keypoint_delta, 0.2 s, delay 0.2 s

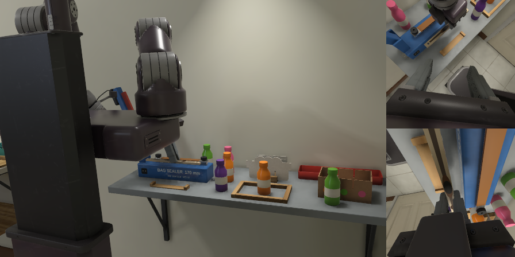R -95 366 1245, 28 95 -11, 39 -1 92, 15. L -283 251 1189, 60 79 13, 20 0 -98, 70. Base. Camera 472, -1 20 98, 100 6 0

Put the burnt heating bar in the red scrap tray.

R538434503508499516496499489 L500500500
